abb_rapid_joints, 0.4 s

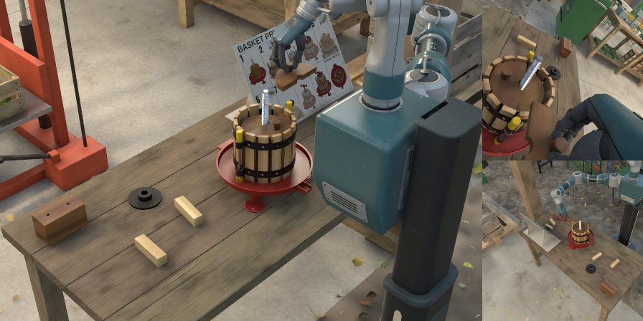R joints 88 65 -85 75 120 -76 -61, 562 -332 295, -2 -1 -100, 36 93 -2, 12, tips 15 31 124, 24 59 126, 6 58 125, -10 43 56, -22 42 51. Torso joints 697. Base. Camera -572 988 1258, 57 -57 -59, -71 -71 0
MoveAbsJ [88.4,65.0,-84.5,75.1,119.9,-76.1,-61.4], vmax, fine, tool0;
g_MoveTo 12.3;
Set_thumb [15.3,31.3,124.4];
Set_index [23.6,59.1,126.1];
Set_middle [6.3,58.2,124.9];
Set_ring [-10.0,43.2,55.8];
Set_little [-21.8,42.1,50.9];
Set_torso [696.8];
Set_base [0.0,0.0,0.0];

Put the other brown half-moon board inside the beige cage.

MoveAbsJ [89.8,56.6,-86.6,78.2,116.9,-69.5,-50.7], vmax, fine, tool0;
g_MoveTo 0.0;
Set_thumb [16.9,43.0,121.3];
Set_index [22.2,52.1,123.8];
Set_middle [6.1,54.4,123.3];
Set_ring [-10.4,42.8,55.8];
Set_little [-21.4,41.9,51.2];
Set_base [0.1,-0.2,0.0];
